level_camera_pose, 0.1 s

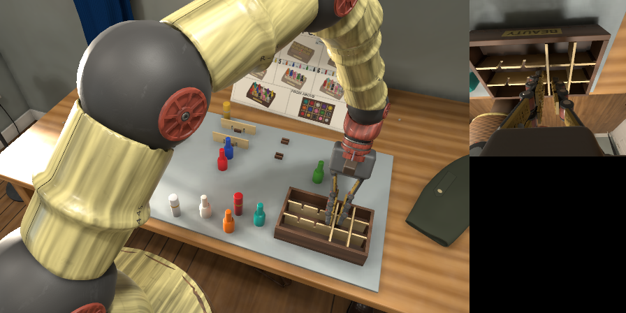R 235 736 509, -14 93 -35, 93 0 -36, 13. Base. Camera 820, -1 72 69, 100 1 0
R559684377486593465593500464013 B500500500

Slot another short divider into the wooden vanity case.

R556675381486593465593500462026
